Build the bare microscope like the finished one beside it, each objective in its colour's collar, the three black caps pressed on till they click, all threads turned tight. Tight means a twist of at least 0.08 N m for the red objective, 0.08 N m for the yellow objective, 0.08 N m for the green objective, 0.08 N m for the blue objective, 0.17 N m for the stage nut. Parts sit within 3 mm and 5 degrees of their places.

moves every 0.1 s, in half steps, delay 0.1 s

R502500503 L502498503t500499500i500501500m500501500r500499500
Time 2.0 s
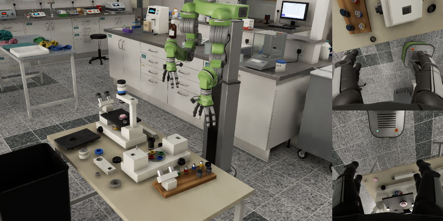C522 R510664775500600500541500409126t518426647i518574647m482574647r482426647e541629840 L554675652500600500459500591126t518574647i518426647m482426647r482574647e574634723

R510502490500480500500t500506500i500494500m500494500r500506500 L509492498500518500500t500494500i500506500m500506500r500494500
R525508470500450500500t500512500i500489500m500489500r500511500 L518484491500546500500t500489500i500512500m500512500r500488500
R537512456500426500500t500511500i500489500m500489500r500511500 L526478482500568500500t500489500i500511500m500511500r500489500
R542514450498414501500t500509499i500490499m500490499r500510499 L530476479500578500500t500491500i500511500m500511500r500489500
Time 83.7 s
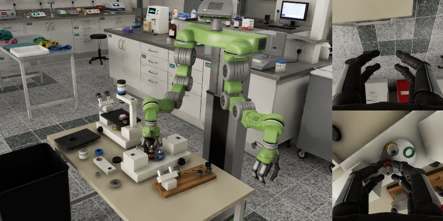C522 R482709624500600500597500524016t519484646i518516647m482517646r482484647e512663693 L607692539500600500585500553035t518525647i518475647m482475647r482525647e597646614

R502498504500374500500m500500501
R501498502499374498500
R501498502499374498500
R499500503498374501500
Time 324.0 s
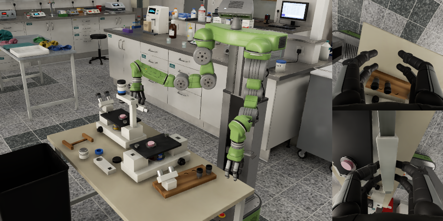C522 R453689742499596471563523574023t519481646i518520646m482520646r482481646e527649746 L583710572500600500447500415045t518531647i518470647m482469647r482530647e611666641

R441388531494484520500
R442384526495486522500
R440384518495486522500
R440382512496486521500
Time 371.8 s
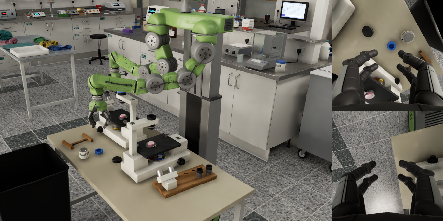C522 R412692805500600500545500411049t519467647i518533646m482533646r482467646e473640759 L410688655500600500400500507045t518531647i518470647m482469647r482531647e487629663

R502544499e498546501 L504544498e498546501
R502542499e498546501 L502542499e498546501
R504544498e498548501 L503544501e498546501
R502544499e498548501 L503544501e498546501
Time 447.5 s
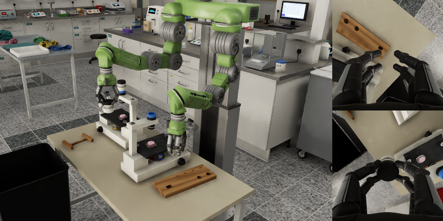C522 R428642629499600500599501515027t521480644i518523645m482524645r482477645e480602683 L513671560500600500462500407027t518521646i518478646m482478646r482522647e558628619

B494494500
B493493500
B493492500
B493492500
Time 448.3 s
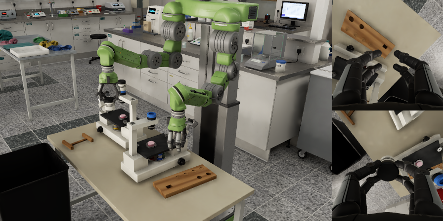C522 R428642637499600500599501515027t521480644i518523645m482524645r482477645e480602690 L513670568500600500462500407027t518521646i518478646m482478646r482522647e558628627

B494493500
B494494500
B495494500
B496496500
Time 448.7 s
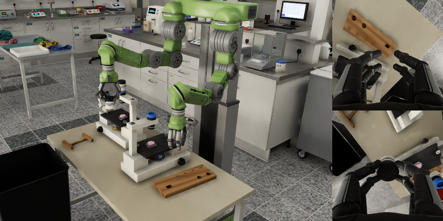C522 R428642641499600500599501515027t521480644i518523645m482524645r482477645e480602694 L514670572500600500462500407027t518521646i518478646m482478646r482522647e559628631

B497496500
hold
hold
B499499500
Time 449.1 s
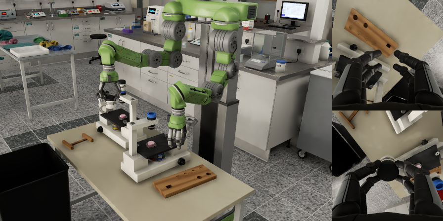C522 R428642643499600500599501515027t521480644i518523645m482524645r482477645e480602696 L514670573500600500462500407027t518521646i518478646m482478646r482522647e559628633

B498498500
B496496500
B495494500
B493493500
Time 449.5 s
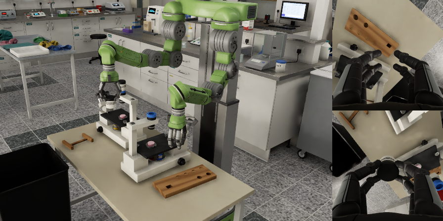C522 R429642644499600500599501515027t521480644i518523645m482524645r482477645e481602697 L514671574500600500462500407027t518521646i518478646m482478646r482522647e559628634

B493493500
B494493500
B495493500
B496495500
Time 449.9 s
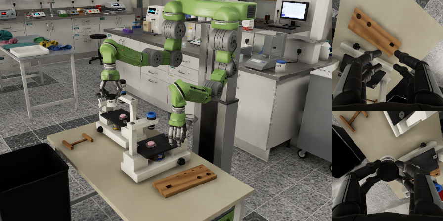C522 R429641649499600500599501515027t521480644i518523645m482524645r482477645e481602701 L514670579500600500462500407027t518521646i518478646m482478646r482522647e559628638

B497497500
hold
hold
R508496499
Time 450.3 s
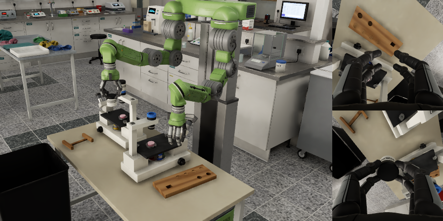C522 R429642650499600500599501515027t521480644i518523645m482524645r482477645e481602703 L514670580500600500462500407027t518521646i518478646m482478646r482522647e559628640

R526494484
R551488466
R576482449
R590478438
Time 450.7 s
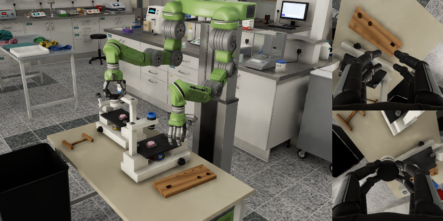C522 R435640645499600500599501515027t521480644i518523645m482524645r482477645e483601702 L514670580500600500462500407027t518521646i518478646m482478646r482522647e559628640

R600476435498502501500
R601474437
R603474441
R604478443
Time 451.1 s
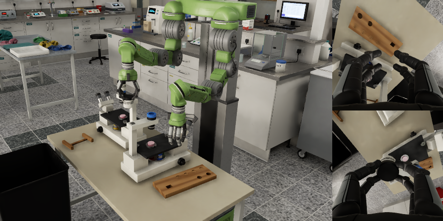C522 R453636633498600500599502514027t521480644i518523645m482524645r482477645e490600697 L514670580500600500462500407027t518521646i518478646m482478646r482522647e559628640

R607484450
R605490455
R593500467e533498481
R571506477e525502487
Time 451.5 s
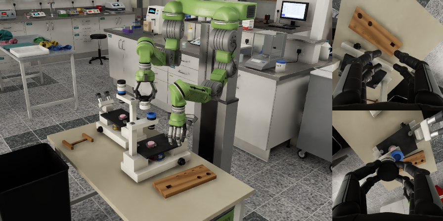C522 R477633620498600500599502514027t521480644i518523645m482524645r482477645e498598691 L514670580500600500462500407027t518521646i518478646m482478646r482522647e559628640

R540506491e513504494
Re503502497
hold
hold
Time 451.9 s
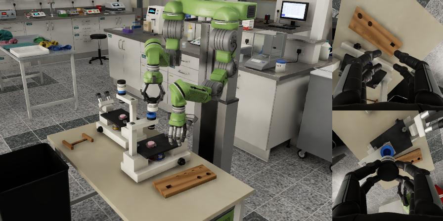C522 R484634618499600499599502514027t521480644i518523645m482524645r482477645e502598689 L514670580500600500462500407027t518521646i518478646m482478646r482522647e559628640

hold
hold
hold
R501496506
hold
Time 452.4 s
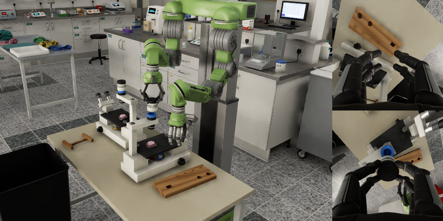C522 R484634618499600499599501514027t521480644i518523645m482524645r482477645e501598689 L514670580500600500462500407027t518521646i518478646m482478646r482522647e559628640

Ri500448462m500448466
R499498503
hold
R500500509
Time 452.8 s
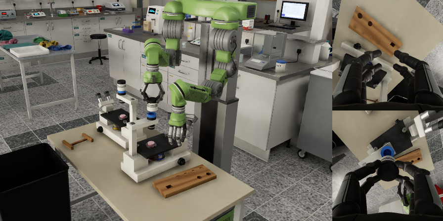C522 R484634618499600499599501514027t521480644i518523645m482524645r482477645e501598690 L514670580500600500462500407027t518521646i518478646m482478646r482522647e559628640

R499504522
R498508534499500503500
R497508537
R497510528
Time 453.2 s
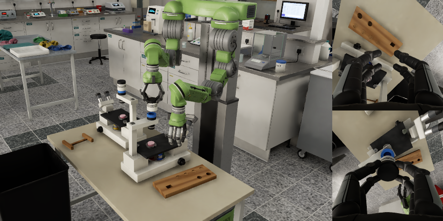C522 R484635622498600499599502514027t521480644i518523645m482524645r482477645e502600693 L514671580500600500462500407027t518521646i518478646m482478646r482522647e559628640

R498514514
R500518504
R501514502
R501512502
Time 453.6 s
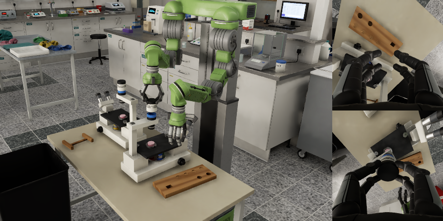C522 R483639625498600499599502514027t521480644i518523645m482524645r482477645e502603696 L514670580500600500462500407027t518521646i518478646m482478646r482522647e559628640

R502512504
R502512504
R502512504
R500508504
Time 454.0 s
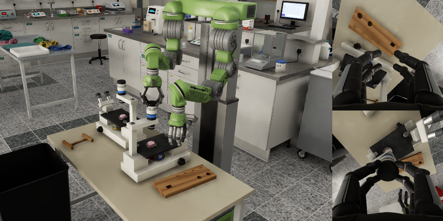C522 R483641625498600499599502514027t521480644i518523645m482524645r482477645e502605696 L514670580500600500462500407027t518521646i518478646m482478646r482522647e559628640

hold
hold
hold
R501502502t498519492i500469486m500470488r500531486
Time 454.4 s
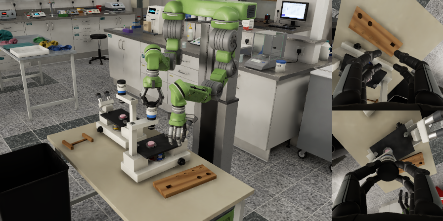C522 R483642625497600499599503514027t521480644i518523645m482524645r482477645e502606696 L514670580500600500462500407027t518521646i518478646m482478646r482522647e559628640

Rt500499500i500499500m500499500r500501500
Ri500501500m500500501r500499500
Rt500499500m500501500r500499500
Rt500499500i500500499r500499500
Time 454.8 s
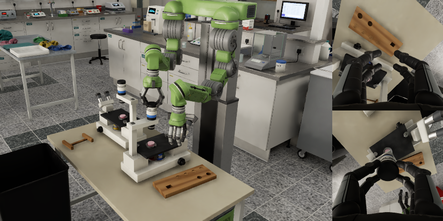C522 R483642625497600499599503514033t522478644i518526646m482526646r482475646e502606696 L514670580500600500462500407027t518521646i518478646m482478646r482522647e559628640

Rt499498501i500501500m500501500r500499500
Rt499492501i500506500m500505500r500494500
Rt498490502i500507501m500506501r500492501
Rt497492502r500494501
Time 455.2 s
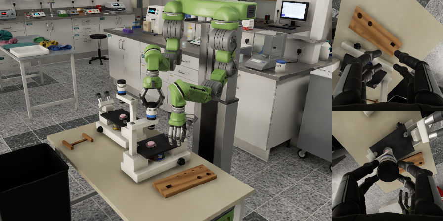C522 R483643625498600499599502514041t521472645i518530646m482530646r482471646e502606696 L514670580500600500462500407027t518521646i518478646m482478646r482522647e559628640

Rt498497501i500502500r500498500
hold
hold
R500478504
R497460503
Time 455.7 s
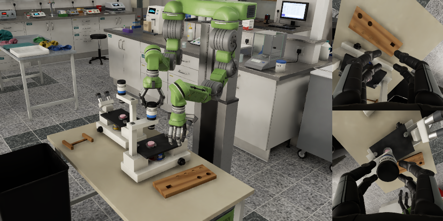C522 R483643625498600499599502514050t519467646i518533646m482533646r482467646e502606696 L514670580500600500462500407027t518521646i518478646m482478646r482522647e559628640

R482448493500494500500
R458452484500486500500
R424458486500478500500
R398470497500474500500
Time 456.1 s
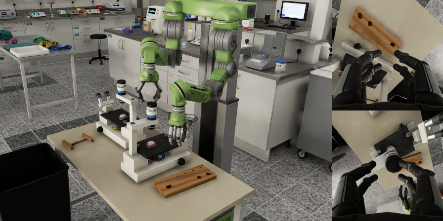C522 R477633622498600499598502521050t519467646i518533646m482533646r482467646e500598693 L515670580500600500462500407027t518521646i518478646m482478646r482522647e559628640

R386484520500474500500
R388500544500472500500
R395512564500472500500
R406520575500472500500
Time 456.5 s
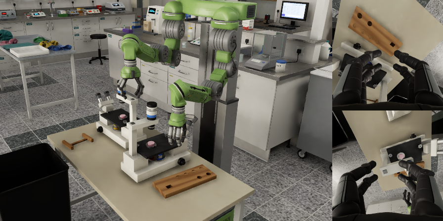C522 R455631627499600499592501539050t519467646i518533646m482533646r482467646e491593692 L514671580500600500462500407027t518521646i518478646m482478646r482522647e559628640

R412526583501474502500
R418530585501472502500e473528538 Le499498498
R422534590501472502500e476530539
R425534593502472499500e478530538 Le499498498
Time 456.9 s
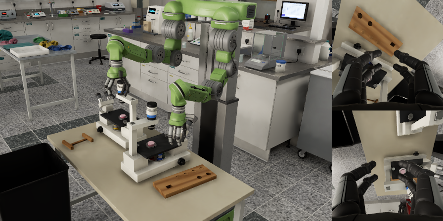C522 R436637644499600499582501557050t519467646i518533646m482533646r482467646e485596700 L514670580500600500462500407027t518521646i518478646m482478646r482522647e559628640

R431532595502474499500
R434532597500474500500
R435532599501472502500
R436530601501472502500
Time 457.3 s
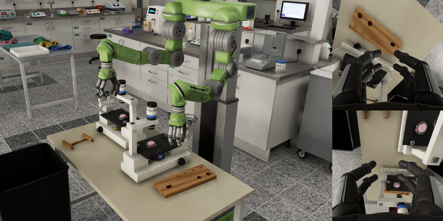C522 R422644663500600499570501571050t519467646i518533646m482533646r482467646e481601709 L514670580500600500462500407027t518521646i518478646m482478646r482522647e560627640

R438526600503476501500
R439524598502482499500
R447520583500490500500
R458516563501496502500
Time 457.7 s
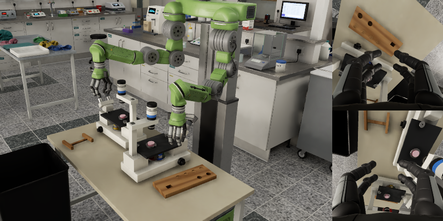C522 R408650683501600500558500582050t519467646i518533646m482533646r482467646e477603716 L514670580500600500462500407027t518521646i518478646m482478646r482522647e559627640

R479508536
R495500513
hold
hold
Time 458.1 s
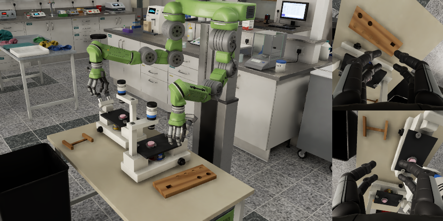C522 R404651689500600500557500582050t519467646i518533646m482533646r482467646e474603719 L514670580500600500462500407027t518521646i518478646m482478646r482522647e560627640

hold
hold
R502500499
hold
R502498499
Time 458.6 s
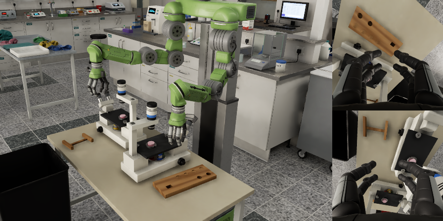C522 R404651689500600500557500582050t519467646i518533646m482533646r482467646e474603719 L514670580500600500462500407027t518521646i518478646m482478646r482522647e559627640

hold
hold
hold
hold
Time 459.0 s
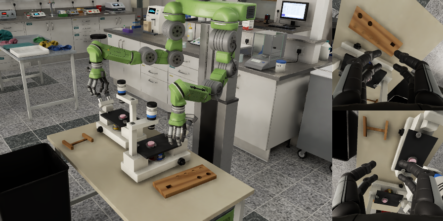C522 R404651689500600500557500582050t519467646i518533646m482533646r482467646e474603719 L514670580500600500462500407027t518521646i518478646m482478646r482522647e559627640

hold
hold
hold
